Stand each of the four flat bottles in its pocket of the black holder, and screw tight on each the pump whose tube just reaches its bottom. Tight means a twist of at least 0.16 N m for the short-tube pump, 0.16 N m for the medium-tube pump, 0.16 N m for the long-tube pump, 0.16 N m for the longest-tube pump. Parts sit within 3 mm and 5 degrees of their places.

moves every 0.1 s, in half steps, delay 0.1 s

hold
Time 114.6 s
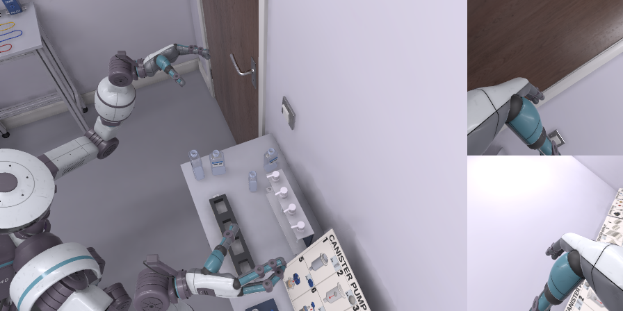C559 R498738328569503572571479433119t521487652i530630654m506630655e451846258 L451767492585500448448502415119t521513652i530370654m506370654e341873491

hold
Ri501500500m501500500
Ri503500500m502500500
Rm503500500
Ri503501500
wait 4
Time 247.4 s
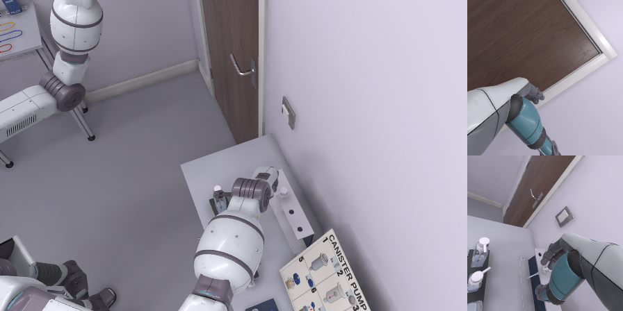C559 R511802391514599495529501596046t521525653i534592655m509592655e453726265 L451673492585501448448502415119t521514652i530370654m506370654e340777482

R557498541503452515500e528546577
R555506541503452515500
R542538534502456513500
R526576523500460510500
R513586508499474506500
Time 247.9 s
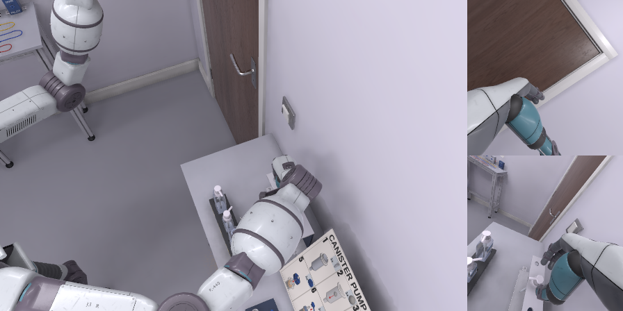C559 R523806400502600500487500599046t521525653i534592655m509592655e460736286 L451674492585501448448502415119t521514652i530370654m506370654e340777482

R504566501e505530527
R500532498e501508506
hold
hold
R500502500500500500500
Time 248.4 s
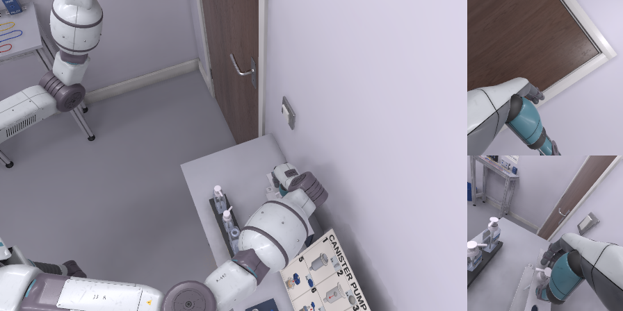C559 R524818401501600500480500598046t521525653i534592655m509592655e461743294 L451673492585501447447503415119t521514652i530370654m506370654e340777482

hold
hold
hold
hold
R500506500t500503500i500497500m500497500
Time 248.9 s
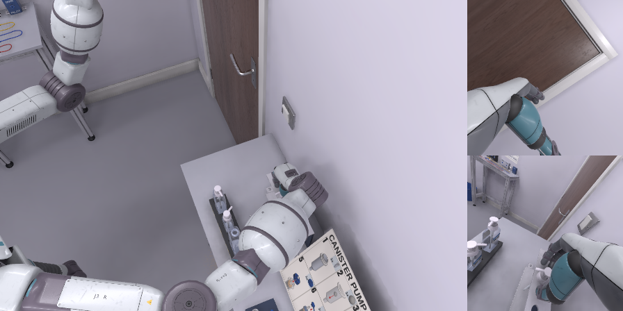C559 R524818401500600500480500598046t521525653i534592655m509592655e461744294 L451673492585501447447502415119t521514652i530370654m506370654e340777482

R502512500t500507500i500493500m500493500
R502512500t500510500i500490500m500490500
R502506500t500511500i500489500m500489500
Rt500509500i500494500m500495500
R500500500t500502500i500494500m500495500
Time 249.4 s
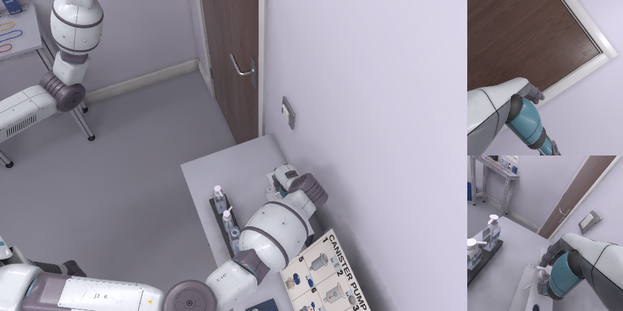C559 R524820401500600500480500598024t521536653i534580655m509580655e461745294 L451673492585501447447502415119t521514652i530370654m506370654e340777482

Rt500498500i500498500m500499500
R500496500t501502499i499496499m500497499
R500470500t501509498i499496499m500496498
R500440500i499496499m500496498
R500406500500494500500t501507498i499497499m500497499e500460498
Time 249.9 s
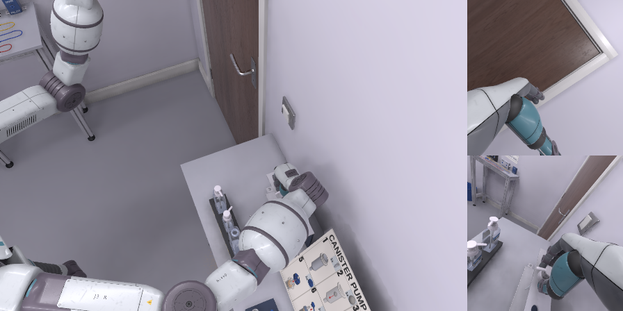C559 R525816401500600500480500598020t521537653i534578655m509577654e461744294 L451674492585501447447502415119t521514652i530370654m506370654e340777482

R500390500500484500500e502454511
R500380502500476500500t501507498e504454523
R500384502500472502500t501508498i500496499m500496499e504460535
R496384499498466502500t501509498i500495498e501458539
R485388491498464502500t501510498i499494498m499495498e500458533
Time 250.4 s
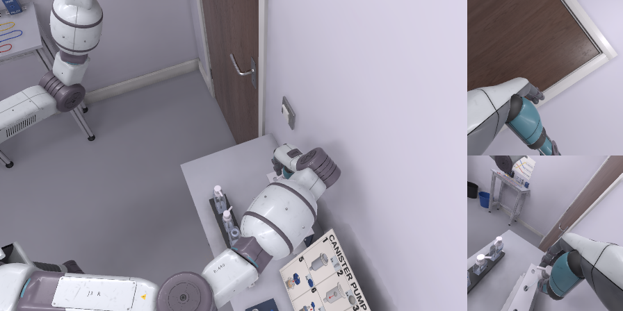C559 R524787401501600501462499593020t522537653i534578655m509577654e462733296 L451673492585501447447502415119t521514652i530370654m506370654e340777482

R451422470498462502500e498472491
R420456450498460500500e492486448
R402484437500460502500e488498424
R398496434500460502500e486504424
R401504433499462504500e484508424
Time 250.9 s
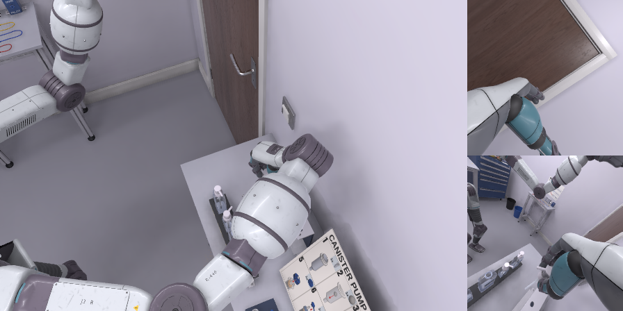C559 R507772390501600501433500574019t522537653i533577654m508577654e460727289 L451673492585500447447503415119t521514652i530370654m506370654e340777482

R405502433499466504500e481508425
R416508425497470504500e478510425
R432514420497474504500e477512428
R458528441499482504500
R483538472
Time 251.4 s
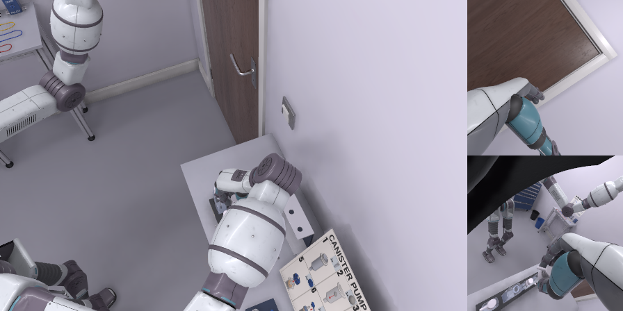C559 R485774372502600501415501553019t522537653i533577654m508577654e455729269 L451673492585501447447502415119t521514652i530370654m506370654e340777482

R497528493t500510498
R502512500498498502500
R500502502
hold
hold
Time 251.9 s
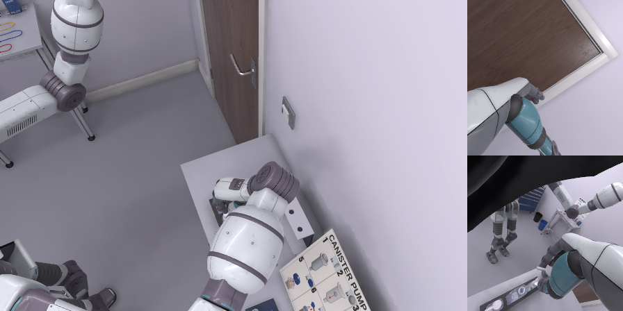C559 R484779370500600500414500551019t521537653i533577654m508577654e454731266 L451674493585501447447502415119t521514652i530370654m506370654e340777482

hold
hold
hold
R502502502
R502502502
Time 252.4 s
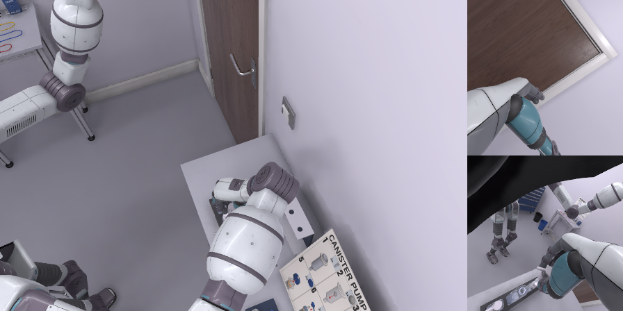C559 R484779370500600500414500551019t521537653i533577654m508577654e454731266 L451673492585501447447502415119t521514652i530370654m506370654e340777482

hold
hold
hold
hold
R498510502496492497500
R494520501493484495500
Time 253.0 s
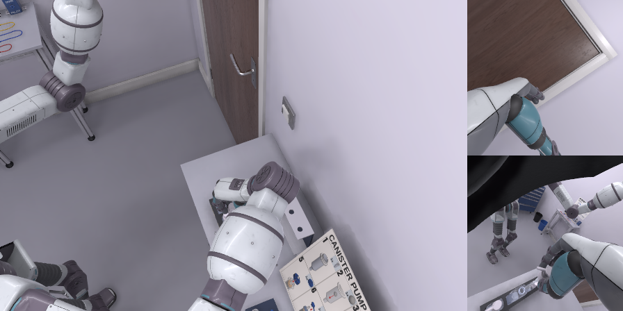C559 R484779370501600500414501550019t521537653i533577654m508577654e454732266 L451673492585501447447502415119t521514652i530370654m506370654e340777482

R494532501495472495500
R498542500498464498500t500511497m500496499
R500556500498460500500e512508535
R500568500498458500500e511510537
R500574500500456500500e511516537
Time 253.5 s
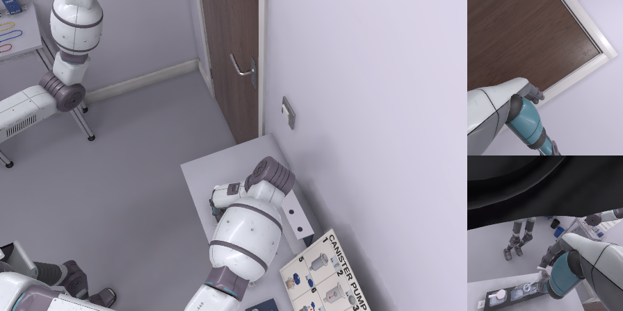C559 R484793370504600498402505519019t520538653i533577654m508577654e457734275 L451673492585501447447503415119t521514652i530370654m506370654e340777482

R500576500500456500500e512522535
R500576500500456498500e512522535
R500574500500456498500e510522534
R500572500498456500500e507522536
R498570500498458500500e508520534
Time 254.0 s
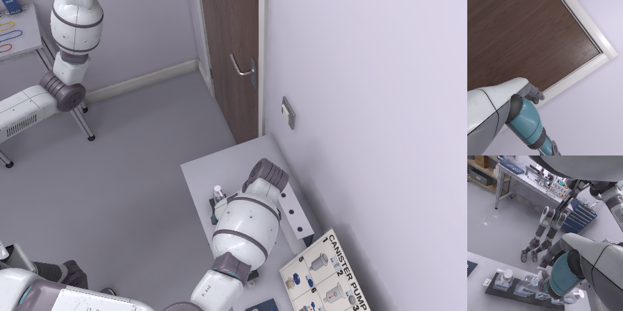C559 R484811370505600500402505482019t520538653i533577654m508577654e459739282 L451673492585501447447502415119t521514652i530370654m506370654e340777482

R498554500498474500500
R500532500
R502510500500504498500
R500506498500516498500
R500500500500538498500
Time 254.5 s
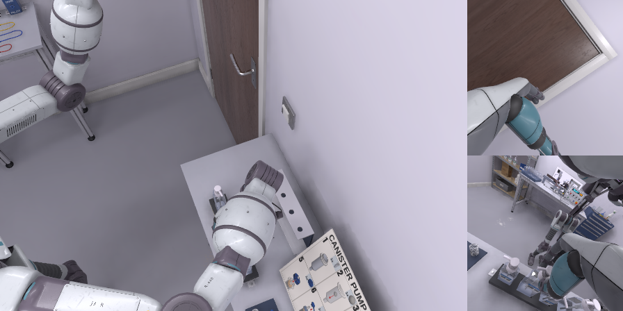C559 R484821370505600500405505469018t520538653i533577654m508577654e460742287 L451673492585501447447502415119t521514652i530370654m506370654e340777482

R500500502500562500500e489502461
R500500500502588500500
R502500498502606500500e475498416
R500502498502614500500
R500498500502616498500
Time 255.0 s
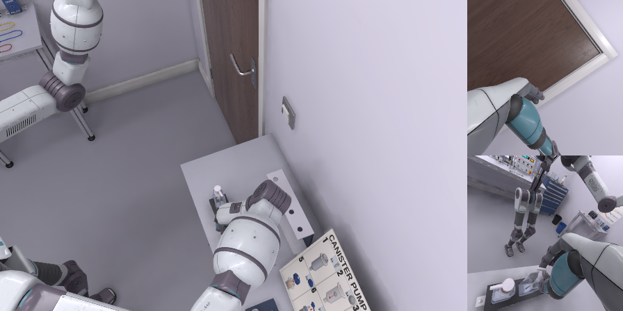C559 R484821370504600495408506538019t519538653i533577654m508577654e457743275 L451674492585501447447502415119t521514652i530370654m506370654e340777482

R500498500502610498500e458496400
R502498500504604499500
R502498500504594499500
R500500500504582501500t503511497i500496499e465490436
R500498500504574499500
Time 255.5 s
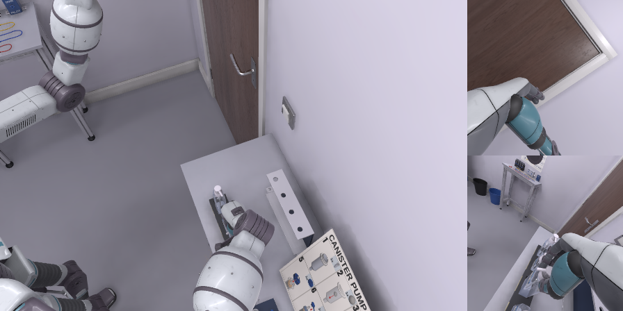C559 R484821370500600494475506597019t519538653i533577654m508577654e447742252 L451673492585501447447502415119t521514652i530370654m506370654e340777482

R500498500504570499500
R500500500502568498500
R500500500502566498500
R498500502500564498500
R498500500500566500500
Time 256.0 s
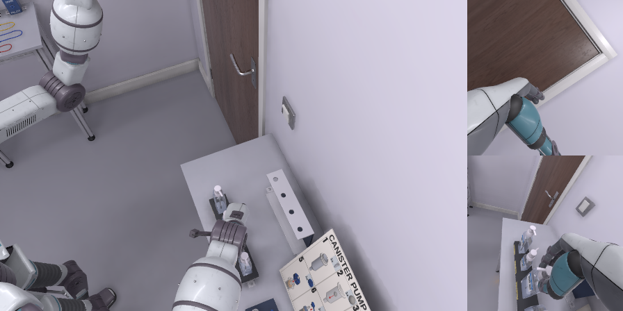C559 R484821370497600496536505593019t520538653i534577654m508577654e442741243 L451673492585501447447502415119t521514652i530370654m506370654e340777482

R500500500500566500500
R502500500500566498500
R502498502500570498500
R500498500500578498500
R500500500500584498500e528500546
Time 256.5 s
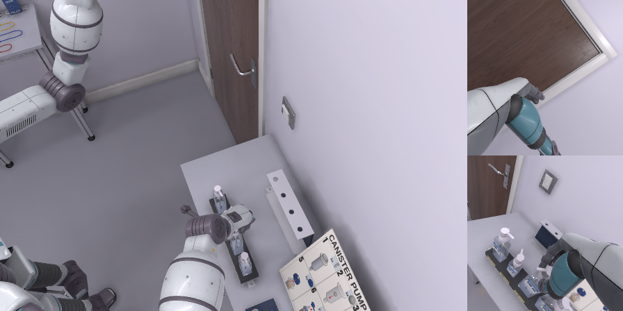C559 R484821370495600500583505556019t520538653i534577654m508577654e442742244 L451673492585501447447502415119t521514652i530370654m506370654e340777482

R502500502498592498500
R502500502498602500500
R500502502498610500500e551506599
R500500500496614499500
R500500500496596499500
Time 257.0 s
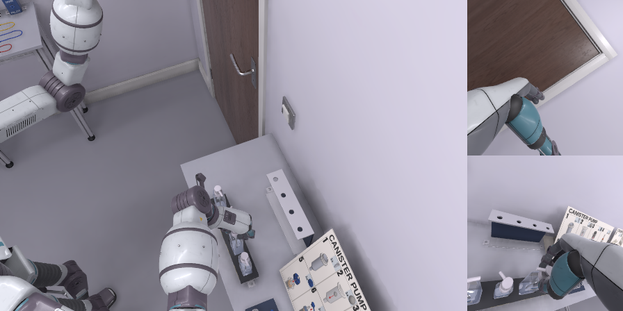C559 R484821370496600506595505470019t520538653i534577654m508577654e451743260 L451673492585501447447502415119t521514652i530370654m506370654e340777482

R500500502496568499500
R500500500496540501500t504511497i499495499m500495498
R500500500498518502500
hold
R500500500
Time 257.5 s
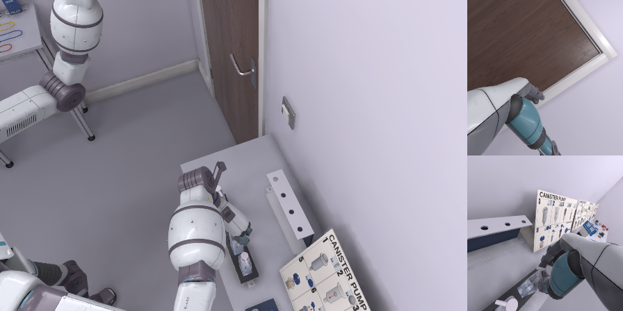C559 R484821370498600506573505432019t521538653i534577654m509577654e457745274 L451673492585501447447502415119t521514652i530370654m506370654e340777482

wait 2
Rt501508498i499496499m500497499
R498502500498500500500t500502500i500499500m500499500e501492504
R496502499494500497500t500499500i500501500m500501500
R494504501493496497500
R496506501494488497500i500501500m500501500
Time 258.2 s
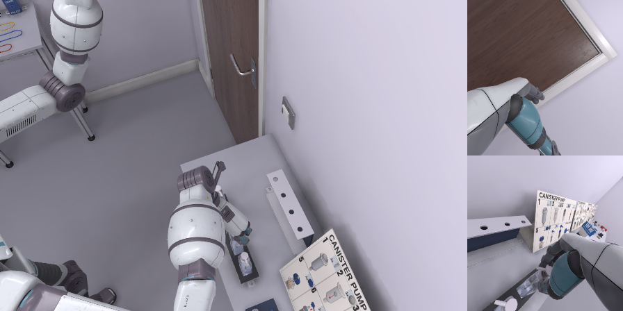C559 R484821370499600504573503432021t521536653i534578655m509578654e457744275 L451673492585500447447503415119t521514652i530370654m506370654e340777482

R498502500496476499500t500499500i500501500m500501500
R501500496498448500500t500497500i500504500m500504500
R501500496502418500500t500492500i500509500m500508500
R501500496502400500500t500490500i499511500m500511500e459486395
R501498496502392500500t500489500i499511500m500512500
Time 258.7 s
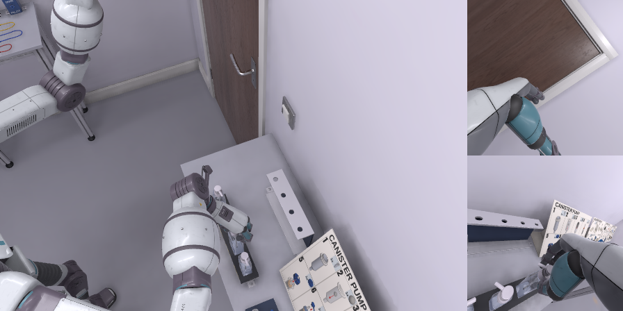C559 R483822370500600500593500463029t521533653i534583655m509582654e455744268 L451674493585501447447502415119t521514652i530370654m506370654e340777482

R500498498504394501500t500489500i499510500m500511500
R500500498504400501500t500493500i500507500
R502498498506410501500
R504496499506422501500
R504498499504430501500
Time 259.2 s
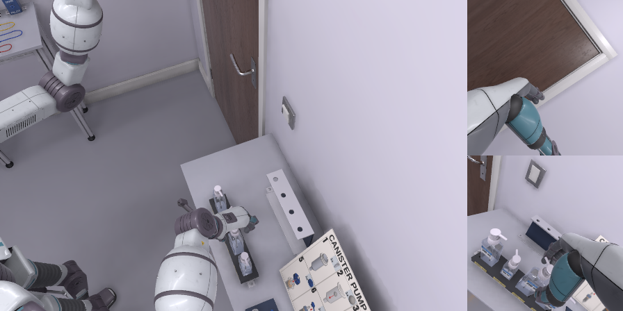C559 R483822369500600498585501552057t521519653i534597655m509597654e443742245 L451673492585501447447502415119t521514652i530370654m506370654e340777482

R502498500504434501500e486490479
R504498501504438501500
R504498501504442503500
R504500501502442502500
R504500503502442502500
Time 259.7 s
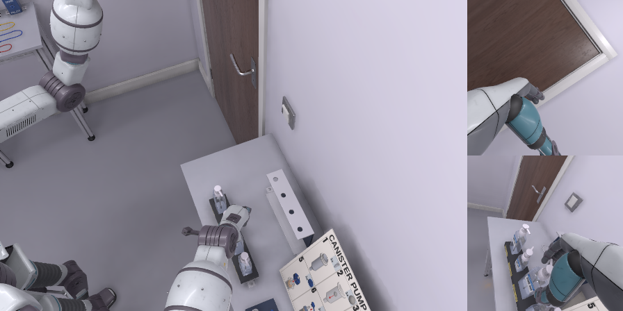C559 R484821369501600499541500591057t521519653i534597655m509597654e440741240 L451673492585501447447502415119t521514652i530370654m506370654e340777482

R504500503502440502500
R502498502502440502500
R502498502502436502500
R502500502500428502500e531500551
R501500504500422502500
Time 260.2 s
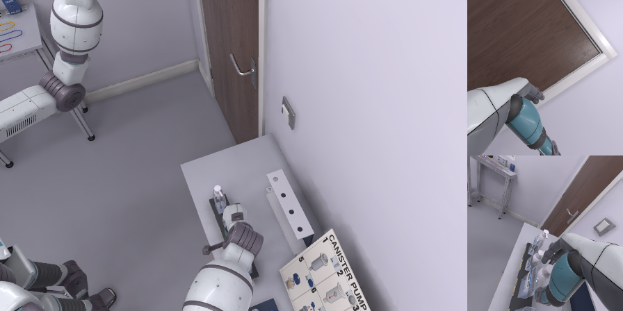C559 R484821369501600500487500599057t521519653i534597655m509597654e443742246 L451673492585501447447502415119t521514652i530370654m506370654e340777482

R501498506500412502500
R499502504498400502500e547508594
R499500506498394502500
R501498506498394502500e543502608
R499498506498396502500
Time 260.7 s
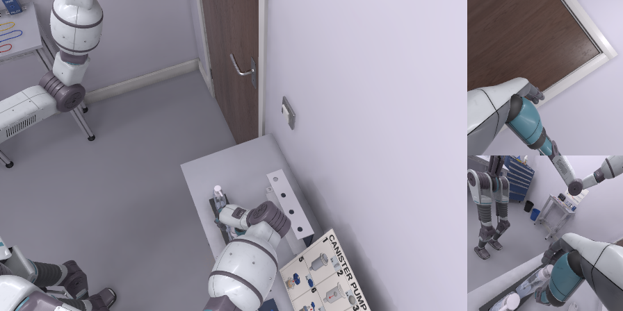C559 R484822370501600501418500557057t521519653i534597655m509597654e454743265 L451674492585501448448502415119t521514652i530370654m506370654e340777482

R497498504496398499500e530498599
R497500504496412499500
R498498502496430499500
R498500500496454499500
R500500500496474499500e505492525
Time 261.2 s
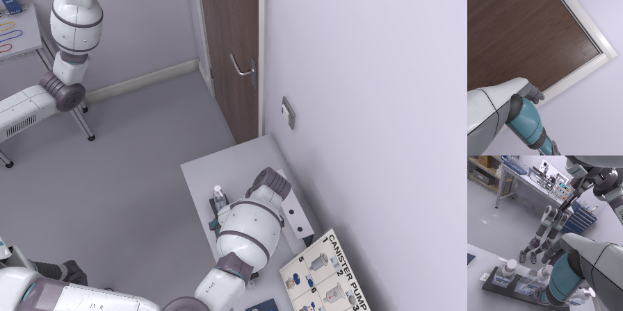C559 R484822371501600502403501477057t521519653i534597655m509597654e460743286 L451673492585501447447502415119t521514652i530370654m506370654e340777482

R500500500496488499500
hold
hold
R500498502500500500500
Rt500503500i500498500m500499500
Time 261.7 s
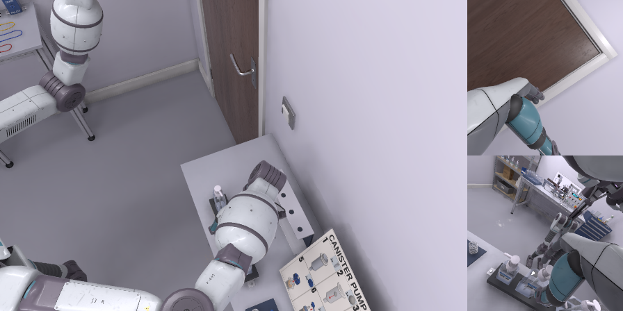C559 R484822371501600500406501465057t521519653i534597655m509597654e461742289 L451673492585501447447502415119t521514652i530370654m506370654e340777482

R500502502500500502500t500506500i500495500m500495500
Rt500509500i500491500m500492500
Rt500511500i500489500m500490500
Rt500510500i500489500m500489500
R500500500t500509500i500489500m500489500
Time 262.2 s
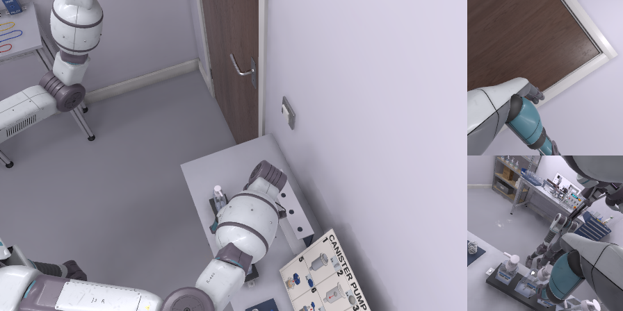C559 R484822371500600500406500465041t521528653i534589655m509589654e461743290 L451673492585501447447502415119t521514652i530370654m506370654e340777482

Rt500509500i500494500m500490500
Rt500502500i500494500m500495500
Rt500498500i500498500m501500500
R500500500500508500500t501510497i499492498m500496498
R500500500500518500500t503524492i498488495m499490495
